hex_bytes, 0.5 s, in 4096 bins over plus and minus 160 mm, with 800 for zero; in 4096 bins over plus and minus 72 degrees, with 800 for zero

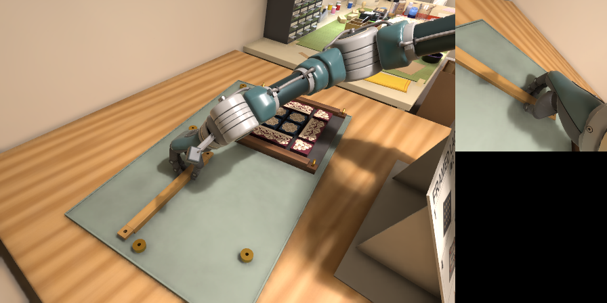R -78 498 484, -2 100 2, -85 -3 53, 16, tips 15 31 124, 24 62 125, 6 62 125, -10 40 60, -21 39 54. Base. Camera 522, 2 66 75, 100 -3 0

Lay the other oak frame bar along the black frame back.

6EE76D4FC80680E7F1FCF8008008008008008008008008007F58147ED7FD80E7E6800800800
